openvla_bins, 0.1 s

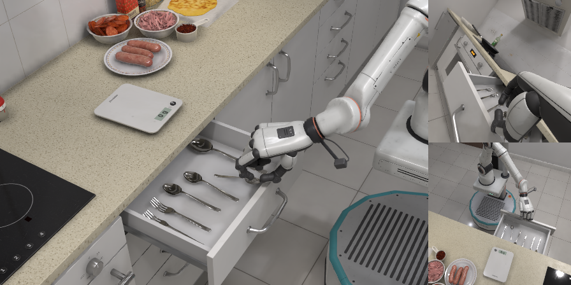R 105 95 1470, -33 67 67, -94 -19 -28, 4, tips 24 48 154, 25 85 157, 9 62 105, -14 57 94, -30 56 84. Camera 1941, -3 -75 -66

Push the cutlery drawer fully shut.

135 136 124 130 134 142 7 128 128 128 128 128 128 128 128 128 128 128 128 128 128 128
